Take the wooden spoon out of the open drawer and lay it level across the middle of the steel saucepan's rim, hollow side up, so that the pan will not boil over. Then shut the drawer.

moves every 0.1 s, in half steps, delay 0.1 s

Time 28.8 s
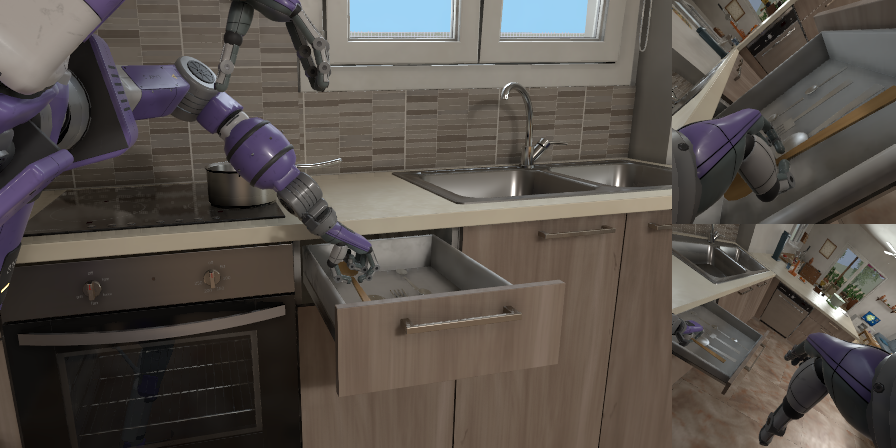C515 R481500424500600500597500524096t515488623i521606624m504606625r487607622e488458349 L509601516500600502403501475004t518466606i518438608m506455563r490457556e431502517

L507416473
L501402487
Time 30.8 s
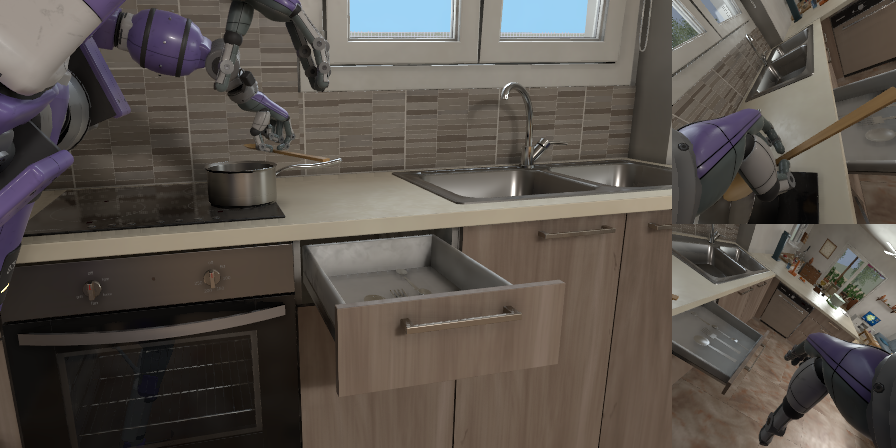C515 R481500424500600500597500524096t515488623i521606624m504606625r487607622e488458349 L464538551499600500429500430004t518466606i518439608m506455563r490457556e379471509

L430506587502474501500
L432506588501474503500
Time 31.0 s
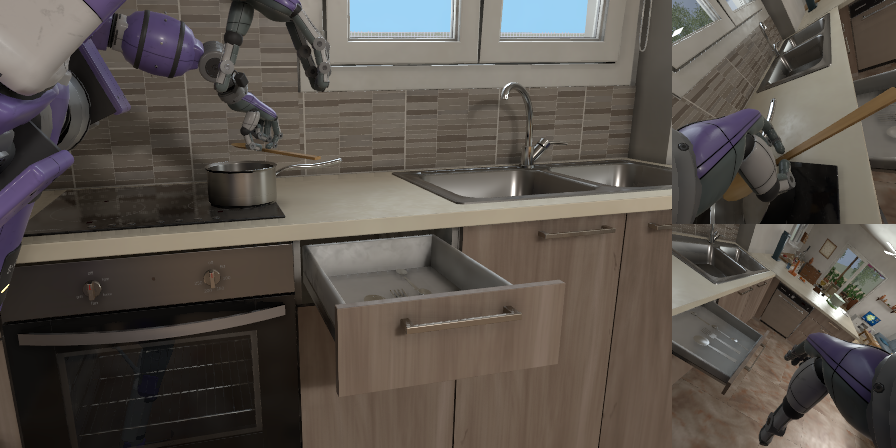C515 R481500424500600500597500524096t515488623i521606624m504606625r487607622e488458349 L457538560499600500436500424004t518466606i518439608m506455563r490457556e377472508

L432506586501474503500
L434506583502476501500
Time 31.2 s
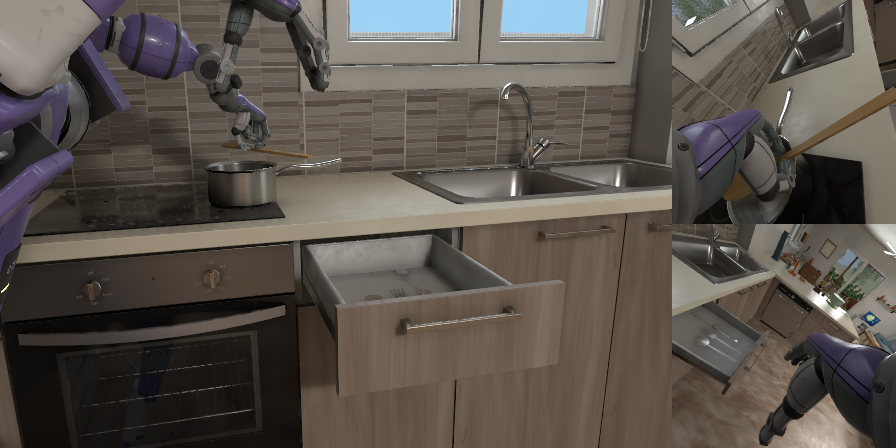C515 R481500424500600500597500524096t515488623i521606624m504606625r487607622e488458349 L450539570499600500443500418004t518466606i518439608m506455563r490457556e376473508

L439504576502476501500
L448502565502480501500
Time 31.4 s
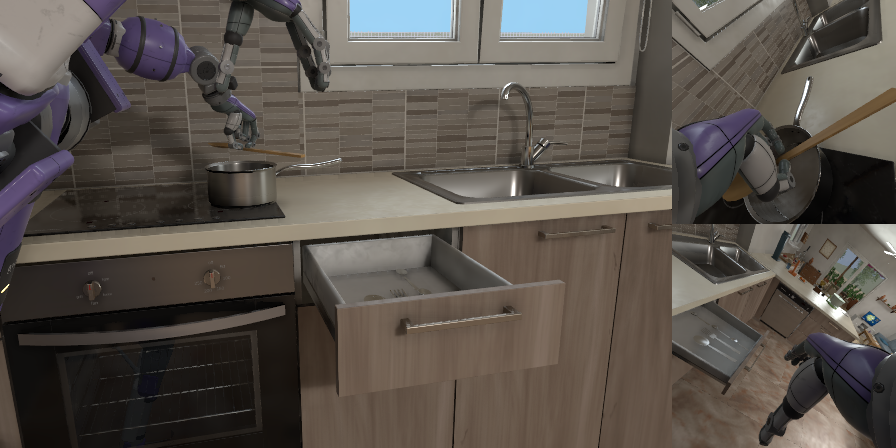C515 R481500424500600500597500524096t515488623i521606624m504606625r487607622e488458349 L443540578499600500451500413004t518466606i518439608m506455563r490457556e376475509

L460504552502484501500
L472502536502490501500
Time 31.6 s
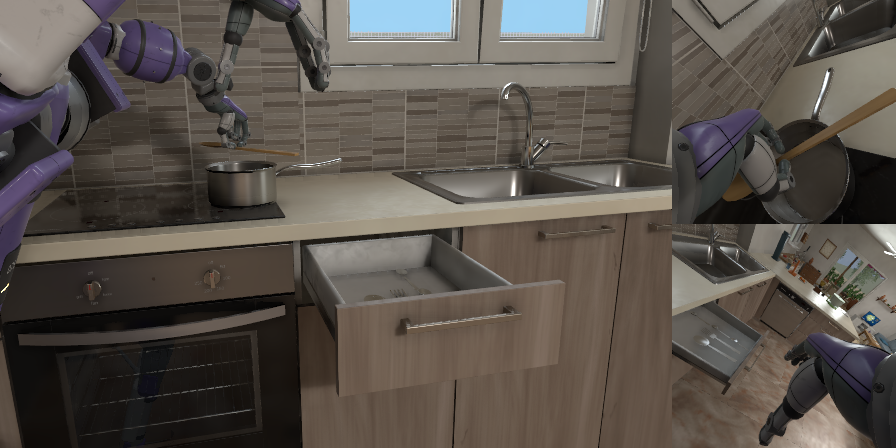C515 R481500424500600500597500524096t515488623i521606624m504606625r487607622e488458349 L437540585498600500457500410004t518466606i518439608m506455563r490457556e376477510

L482502523502494501500
L491500511
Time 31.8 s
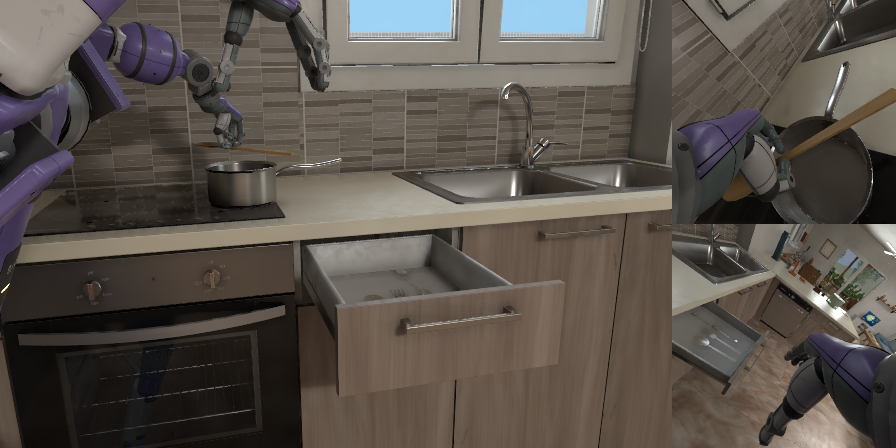C515 R481500424500600500597500524096t515488623i521606624m504606625r487607622e488458349 L434540590498600501461500408004t518466606i518439608m506455563r490457556e377478511

L498500504500498500500
hold
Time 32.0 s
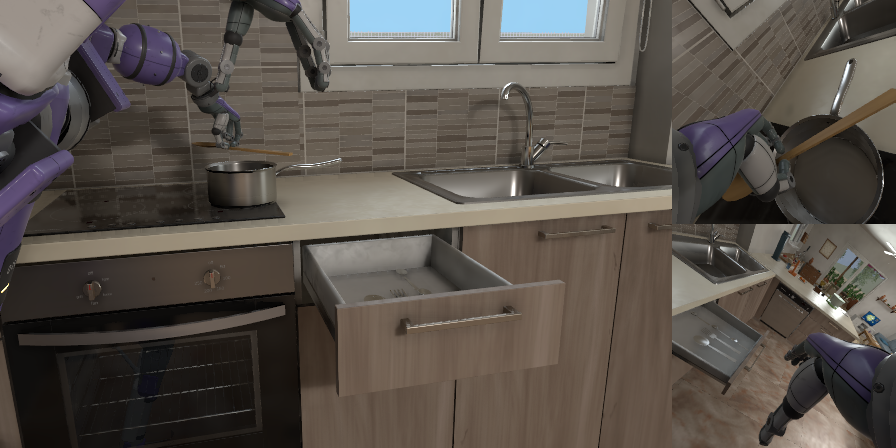C515 R481500424500600500597500524096t515488623i521606624m504606625r487607622e488458349 L433541591498600501462500408004t518466606i518439608m506455563r490457556e377479511

L500500500
L500502500
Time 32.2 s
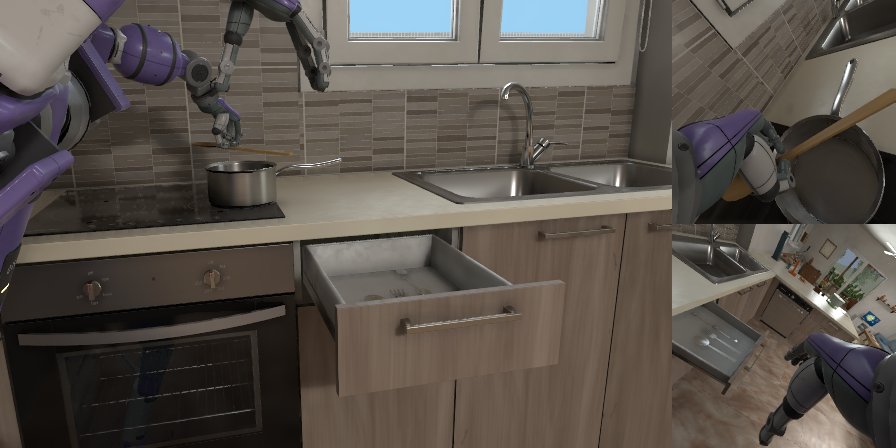C515 R481500424500600500597500524096t515488623i521606624m504606625r487607622e488458349 L433541591498600501462500407004t518466606i518439608m506455563r490457556e377479511

L500516500501500498500
L502534501499500497500
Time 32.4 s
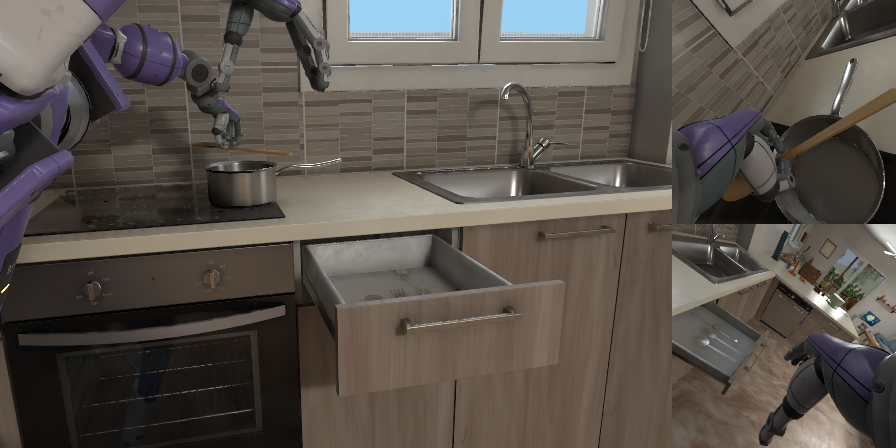C515 R481500424500600500597500524096t515488623i521606624m504606625r487607622e488458349 L433541591498600501462500407004t518466606i518439608m506455563r490457556e377479511

L502538501497500497500
L502534501497500497500
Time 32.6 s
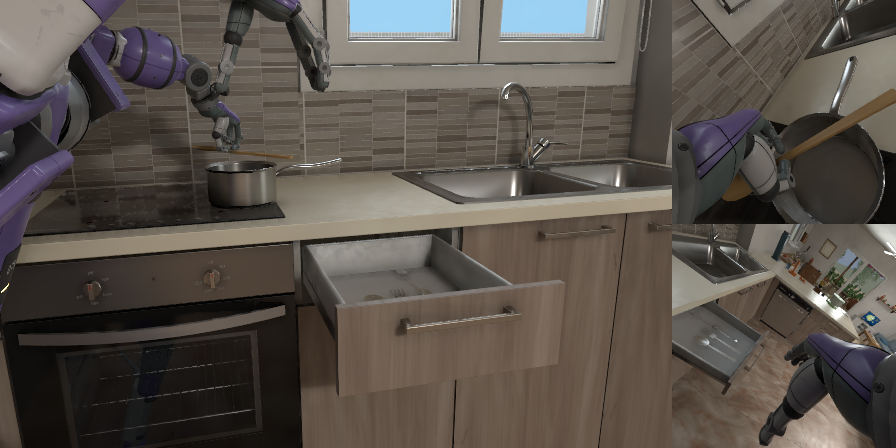C515 R481500424500600500597500524096t515488623i521606624m504606625r487607622e488458349 L433544591499600501463500407004t518466606i518439608m506455563r490457556e377480512

L500524500
L498516499i501510494
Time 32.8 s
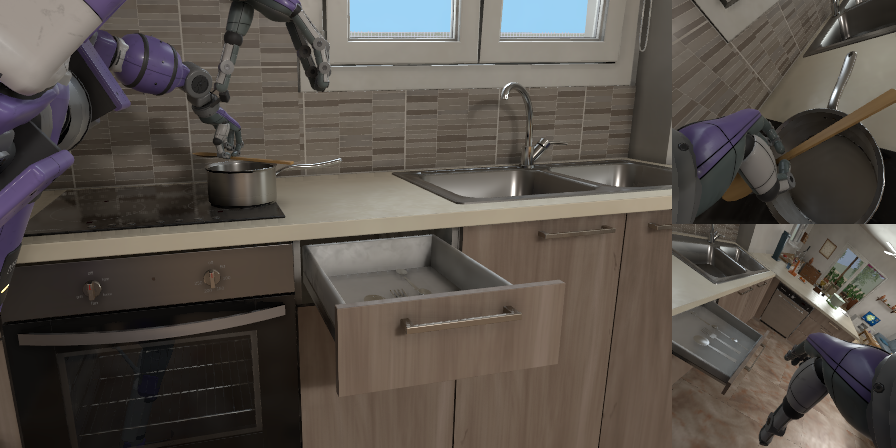C515 R481500424500600500597500524096t515488623i521606624m504606625r487607622e488458349 L434547591501600499462500407004t518466606i518439608m506455563r490457556e377481513

L500512500
L501512498
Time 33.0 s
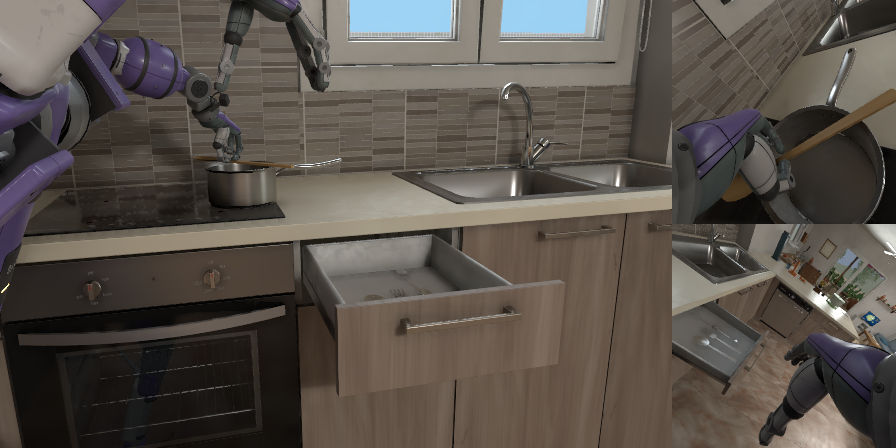C515 R481500424500600500597500524096t515488623i521606624m504606625r487607622e488458349 L433549591501600499462500407004t518466606i518439608m506455563r490457556e377482513

L500510500
hold
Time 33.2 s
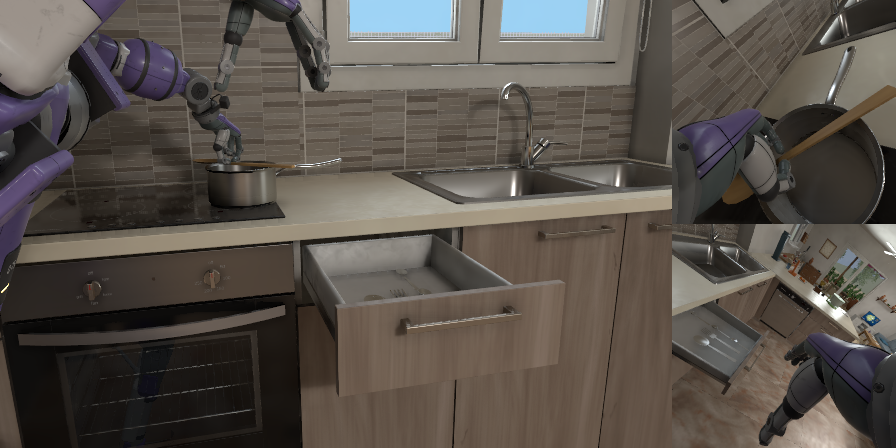C515 R481500424500600500597500524096t515488623i521606624m504606625r487607622e488458349 L433550591501600499463500407004t518466606i518439607m506455563r490457556e377482513

L500504500
hold
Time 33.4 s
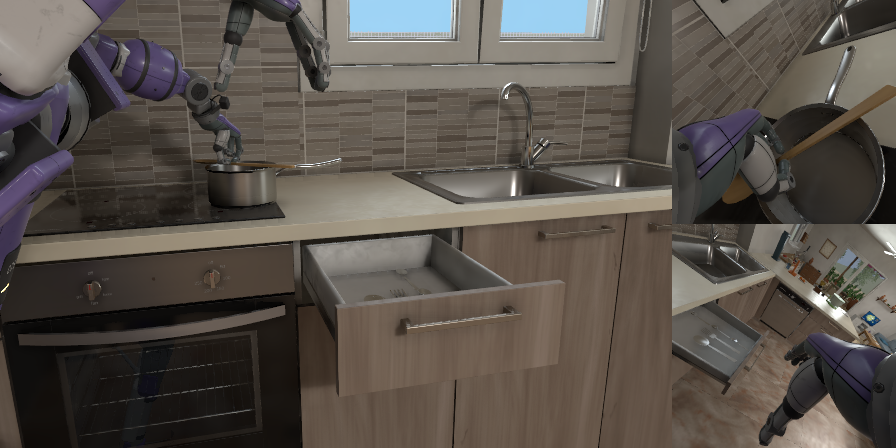C515 R481500424500600500597500524096t515488623i521606624m504606625r487607622e488458349 L433551591501600499463500407004t518466606i518438607m506455563r490457556e378482513

Lt500494498i501507496
Lt500498499i500503499
Lt500501500i500499500
Lt500502500
Lt500503501i500497500
Lt500503502i500497500
